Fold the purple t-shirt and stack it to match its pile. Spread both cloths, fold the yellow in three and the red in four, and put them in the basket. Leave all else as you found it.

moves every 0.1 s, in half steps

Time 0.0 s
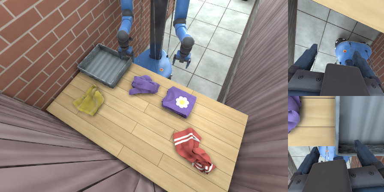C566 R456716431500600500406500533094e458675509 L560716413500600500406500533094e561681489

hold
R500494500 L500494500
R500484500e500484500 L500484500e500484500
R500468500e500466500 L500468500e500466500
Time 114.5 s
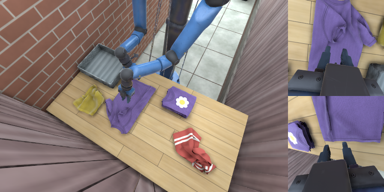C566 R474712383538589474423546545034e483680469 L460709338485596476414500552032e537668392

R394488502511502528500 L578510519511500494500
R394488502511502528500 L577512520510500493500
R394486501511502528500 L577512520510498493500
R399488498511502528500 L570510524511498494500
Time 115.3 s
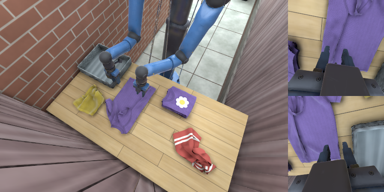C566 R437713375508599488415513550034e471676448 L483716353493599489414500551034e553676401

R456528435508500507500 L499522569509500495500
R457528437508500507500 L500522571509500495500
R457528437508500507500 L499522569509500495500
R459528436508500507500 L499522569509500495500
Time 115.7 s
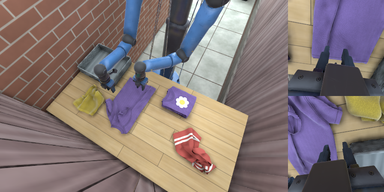C566 R427720361504600495414506551034e464670433 L483721368497600495414500551034e555677405

R458528434507500505500 L499522569509500495500
R458528439506500506500 L495522566507500496500
R472532461 L477526558
R489538483501500502500 L461532550
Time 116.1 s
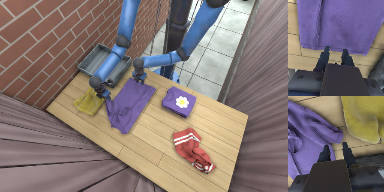C566 R419727349500600500414500551034e457659419 L480726383500600499414500551034e556677408

R496540493 L455532547
R496540493 L452532546
R494540489 L451534544
R497538490 L452532542
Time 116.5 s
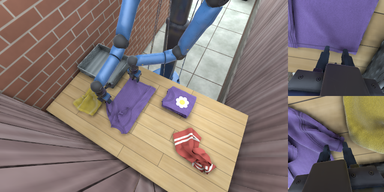C566 R418736347500600500414500551034e454654414 L470734393500600499414501551034e548675409

R499526494 L458524532
R499512498 L465516523
R500506500 L468512522
R501504502 L471510518
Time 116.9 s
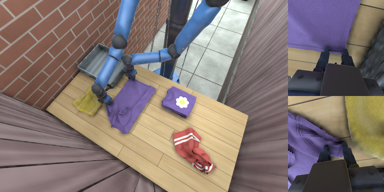C566 R418740346500600500414500551034e453651412 L463738399500600500414500551034e541672410

R501502502 L482506509
hold
L500498500
L500498500
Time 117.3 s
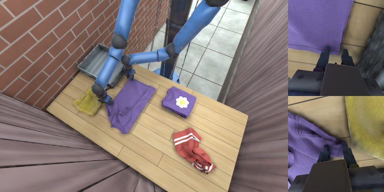C566 R418740346500600500414500551034e453651412 L460739400500600500414500551034e539672410

hold
hold
hold
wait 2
R500502500 L500502500
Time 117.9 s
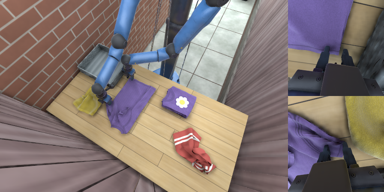C566 R418740346500600500414500551034e453651412 L459739400500600500414500551034e539671410

R500504500 L500504500
R500504500
hold
hold
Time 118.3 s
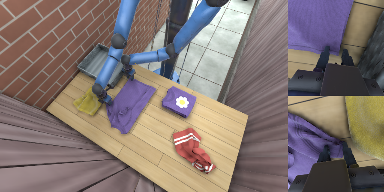C566 R418741346500600500414500551034e452651411 L459740400500600500414500551034e538671410

R500500500500500500490 L502500499502500499490
R500502500
R500504500500500500490 L504500498500500500480
L505500497
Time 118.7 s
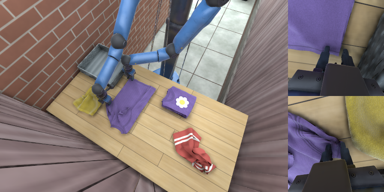C566 R418741346500600500414500551024e452650411 L460740400500600500414500551034e539671410

R501504502500500500490 L507500496500500500466
R503504501500500500490 L507500496
R503504501500500500490 L507500496
hold
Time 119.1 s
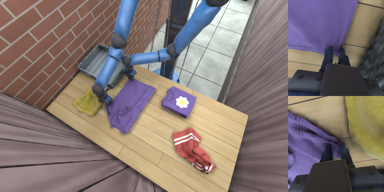C566 R418741346500600500414500551019e452650411 L462740399500600500414500551011e540672410

hold
R500504500500500500493
R500504500500500500493
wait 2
R498504501
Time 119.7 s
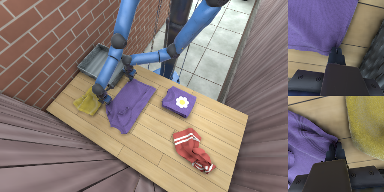C566 R418741346500600500414500551007e452650411 L462740399500600500414500551002e540672410

R490502503 L500500500502500504500
R480498504499500498500 L500500500503500505500
R474496503 L500500500503500505500
R475492500500500500495 L500498500504500507500
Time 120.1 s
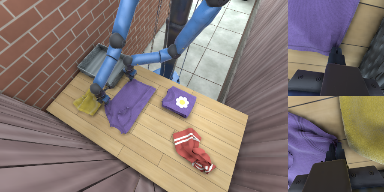C566 R414741347501600500414501551006e450648410 L462740399497600502414497551002e542673410

R489478497 L504492498505500509500
R503462494 L505484497505500509500
R514454492 L507478496505500509500
R517452493 L510478497506500511500
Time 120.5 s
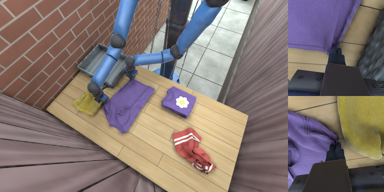C566 R413735346500600500414500551005e451651412 L462737399491600505414490551002e547675410

R524458489498500501500 L511480494507500512500
R529464482 L516484491508500511500
R532466480496500502500 L518484491509500513500
R533464477495500503500 L518486491508500514500
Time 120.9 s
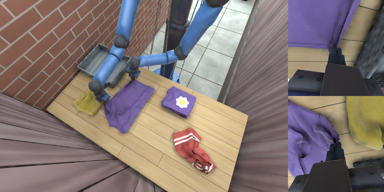C566 R420725342499600498414500551004e456655414 L465733397481598511416478550002e554677409

R538472477494500506500 L521488489508500514500
R543480475492500511500 L523490488508500514500
R545484474491500514500 L522492486508500514500
R545486474491500512500 L522494486508500514500
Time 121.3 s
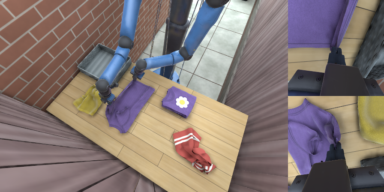C566 R429720337492599493414497551004e463658415 L470731394471594517419467548002e563679410

R545494474491500514500 L525498487510500515500
R547504473492500515500 L525502487510500515500
R546506471492500518500 L523504488509500516500
R545508474492500518500 L523506488509500516500
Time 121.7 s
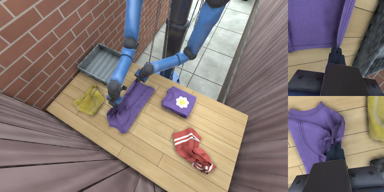C566 R438720331482598488415491552004e470660416 L475731391462590523423456546002e571680412

R540516476491500516500 L521508489509500516500
R534524479491500516500 L518510491509500516500
R532528480491500516500 L518514491509500516500
R531530481491500516500 L515514490509500516500
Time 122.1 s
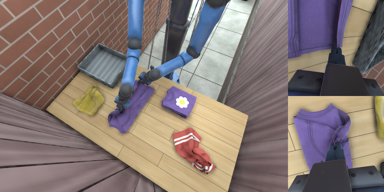C566 R447725325468593481417482553004e477661416 L480733388450582529430442542002e576680415

R524534485491500514500 L512518493510500515500
R518538491492500511500 L509518495510500515500
R512540493492500511500 L507520496508500514500
R511538494492500511500 L506518499507500512500
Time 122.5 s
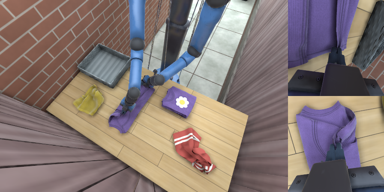C566 R451733323459588476419477554004e480661414 L482737387442573535437432538002e578680416

R507524496 L504510500
R502508499499500503500 L502504499502500504500
R500500500
L500500500500500500500
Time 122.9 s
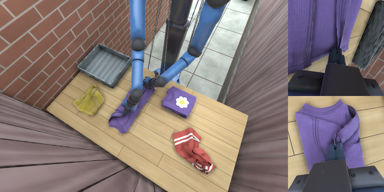C566 R452736322456586474420476555004e481660413 L482739387439570536440429536002e578680416

hold
R498500501
R491504505
R486506508500500500524 L501498502500500500526
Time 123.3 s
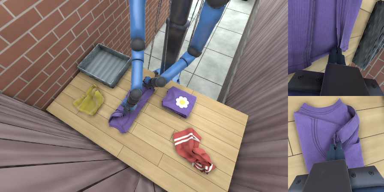C566 R451737323456586474420476555004e481660414 L482739387439571536439429536002e578680416

hold
L500496500
R500498500 L502496499
R500496500 L502496499
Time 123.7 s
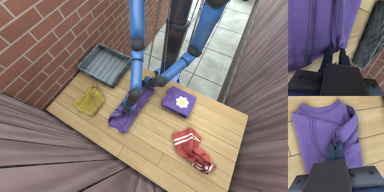C566 R450737323456586474420476555004e480661414 L483738387439570536440429536026e578680416

R502496499 L502496499
R504496500 L504494498
R510486497499500498500 L512488493
R513478495498498496500 L521482489
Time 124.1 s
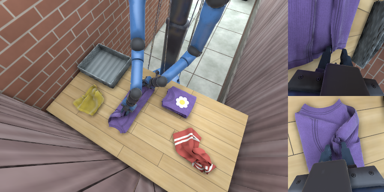C566 R452735323457586473420477555028e481661415 L485736386439571536439429536028e579680417

R517474493497498495500 L525480487
R515472499498498492500 L524476480497500499500
R497464515501498488500 L523468458488502491500
R478460530503498485500 L525460437480502484500
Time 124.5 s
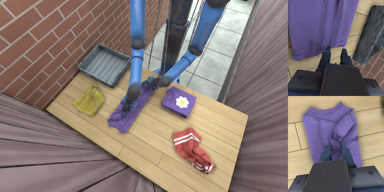C566 R453727324464589472417483554028e480664419 L490730378442575532437434541028e579680418

R470456537504498482500 L525456428476500481500
R470456537506498481500 L524454426475500479500
R472456536506500481500 L524454426475502479500
R474456537506500481500 L524454423475502479500
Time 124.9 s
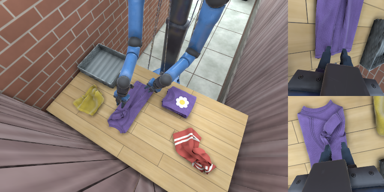C566 R446718333478594475415494552028e476668425 L495720362454587517429453552028e575680413

R474454537506498481500 L524454423476502481500
R473456535507496483500 L523454424476502481500
R476466531506492490500 L504462423479508482500
R479474525504486495500 L485468422482512483500
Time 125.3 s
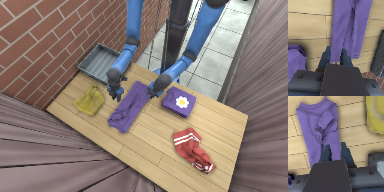C566 R441709340489597478412501548028e471668428 L498711345467594504426472561028e567679404

R481478524505484497500 L480472420484514483500
R481478524506484499500 L480472420484516483500
R481478524506482499500 L480470420483514484500
R481478524505482497500 L479470423483514484500
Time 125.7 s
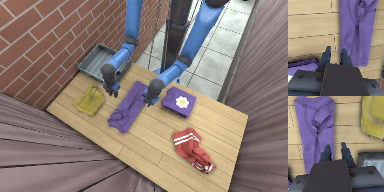C566 R437704345493598480406500535028e469668429 L493705327479598495431489572028e556674390

R481476524505484497500 L481470422484516483500
R483480523505486497500 L482472428485514485500
R491488512 L489484458491506491500
R497496504500498500500 L498496488496502497500
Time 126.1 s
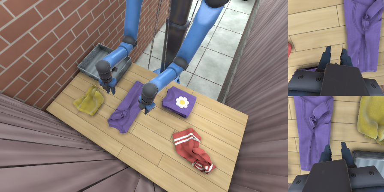C566 R434701349496598483404501528028e466668429 L490700315487598488437501577028e547668380

hold
hold
hold
R503506496500500500472 L501502506500498500524
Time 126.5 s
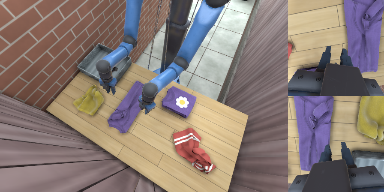C566 R434701349496598482404501528028e466668429 L490700316486598488437501578028e547668380

R509532479496508502500 L516512530503492496500
R516558462491518505500 L534524559504488495500
R521568455489522506500 L543530572506486494500
R523570454489524506500 L544530574506484494500
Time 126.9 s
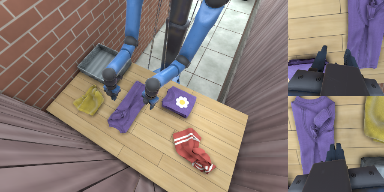C566 R437713340491597478408500540000e469668429 L497705328491599490430501571052e552673388

R523570454489524506500 L542530573506484494500
R521568455488522507500 L540530569506486494500
R514554467491514509500 L534530559506486494500
R510538481497506511500 L529530550506484494500
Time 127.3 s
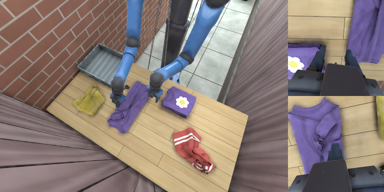C566 R441727332482595474414498552000e472667425 L506712342496600493422501563052e561677399

R509530488498502513500 L527530547507484496500
R509530488500502513500 L527530547508486498500
R509530488500502513500 L527530547508486498500
R511528487500502513500 L525528543507486496500
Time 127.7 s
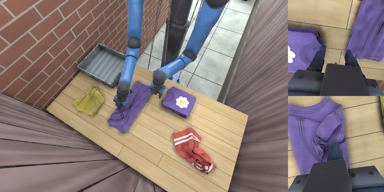C566 R443734330472593475416489553000e474666422 L512719352499600499415500553052e568679406

R521518484499500510500 L518520533505492497500
R532506480497500506500 L513510525
R539502479498500505500 L511506521
R538502477498500505500 L510506519
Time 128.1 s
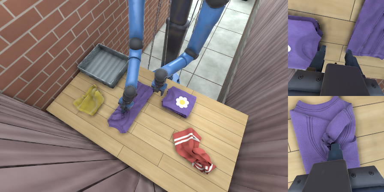C566 R449735326467591474417485553000e478664419 L515721357500600500414500552052e572680410

R539502479497500504500 L513508520
R539500479497500504500 L512508518
R532502480496500505500 L509506516
R527502483 L506506511
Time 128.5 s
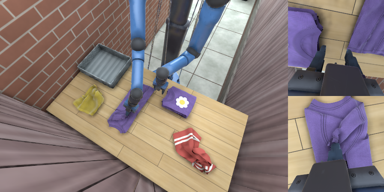C566 R457736321464589472417483554000e481661414 L517723361500600500414500552052e575680414

R525502487496500502500 L505506509
R526502486496500502500 L506508511
R526502486495500503500 L506508511
R525498487 L504506512
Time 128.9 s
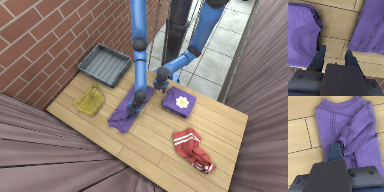C566 R463737318462587469418484554000e484658411 L518725363500600500414500552052e577680415

R513480500498498496500 L491508514
R503454510499498489500 L477510517
R497446520500498487500 L471510518
R492446523501496486540 L469510519
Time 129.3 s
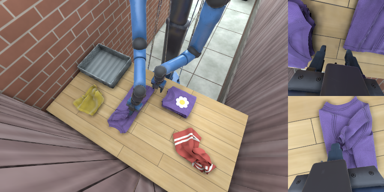C566 R464727320469590468416490553000e484663417 L514727367500600500414500552052e577680415

R473458535505486488540 L465510519
R456470544510478493540 L463510520
R447476549512474493540 L462512523
R444476548512472493540 L460510524
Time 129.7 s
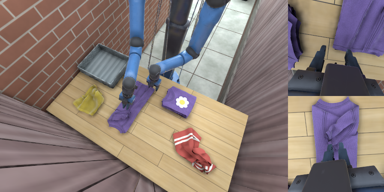C566 R455720330481593470407493537023e478668426 L506730372500600500414500552052e574680413

R443476551512472493529 L460510524
R443476551512474493500 L460510524
R445474550512474493500 L462510523
R445476550512472493500 L462510523
